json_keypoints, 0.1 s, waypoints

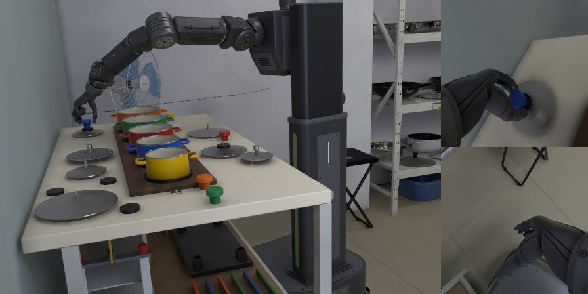R 276 -276 442, 27 72 -64, 10 -68 -73, 81, tips 13 -10 103, 18 89 104, 3 90 105, -11 90 102, -24 88 86. L 355 729 906, -2 -2 -100, -66 -75 3, 42, tips 13 -12 104, 20 -67 105, 5 -67 105, -8 -34 53, -18 -33 47. Base. Camera -1333 1123 1177, 84 -48 -24, -51 -86 -6
{"right": {"points": [243.6, -362.9, 517.9, 270.8, -242.0, 478.4, 280.6, -310.0, 405.0], "thumb": [12.5, -10.4, 103.3], "index": [17.7, 89.0, 104.3], "middle": [3.3, 89.7, 105.3], "ring": [-10.5, 89.9, 102.2], "little": [-23.7, 87.9, 85.7]}, "left": {"points": [356.6, 731.4, 1025.7, 334.2, 705.7, 906.6, 374.9, 752.6, 905.0], "thumb": [12.9, -11.9, 104.4], "index": [20.1, -66.8, 105.0], "middle": [5.2, -66.5, 105.1], "ring": [-8.4, -33.9, 52.7], "little": [-18.5, -33.3, 46.7]}, "base": [0.0, 0.0, 0.000]}

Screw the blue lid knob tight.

{"right": {"points": [243.8, -362.7, 518.0, 271.1, -241.7, 478.6, 280.9, -309.7, 405.1], "index": [17.8, 89.0, 104.3], "ring": [-10.6, 89.9, 102.2]}, "left": {"points": [356.1, 733.3, 1027.4, 355.0, 701.4, 907.5, 355.7, 764.4, 907.3], "thumb": [12.9, -11.2, 104.4], "index": [20.1, -66.7, 105.0], "middle": [4.3, -67.4, 105.0], "ring": [-8.5, -34.1, 54.9], "little": [-18.4, -34.0, 49.2]}, "base": [0.3, 0.1, 0.000]}
